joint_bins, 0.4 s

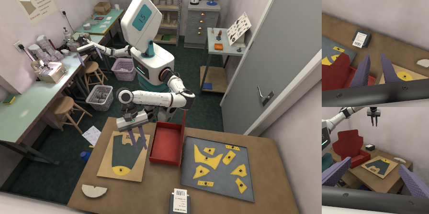R joints 28 59 15 99 -44 94 -39, 393 -278 428, 13 96 -23, 98 -16 -10, 128. L joints 131 57 -106 83 -106 113 86, 489 519 426, 16 52 -84, 96 -29 0, 29. Torso joints 384. Base. Camera 578 796 1078, -38 -49 -79, -78 63 -2

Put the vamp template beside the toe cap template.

128 128 128 128 128 128 128 255 128 128 128 128 128 128 128 57 128 128 128 172
